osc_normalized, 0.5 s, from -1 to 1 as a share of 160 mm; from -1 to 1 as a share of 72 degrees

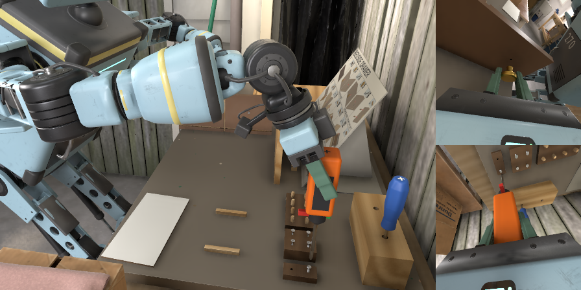R 754 -342 231, 49 5 -87, -9 100 0, 42. L 353 257 98, -10 -89 -45, -91 -10 40, 29. Base. Camera 725 -858 551, -25 85 -46, 96 28 0

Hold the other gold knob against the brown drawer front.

[-0.001, -0.008, -0.020, 0.000, 0.000, 0.000, 0.42, 0.002, -0.038, -0.002, 0.000, 0.000, 0.000, 1.00, 0.000, 0.000, 0.000]
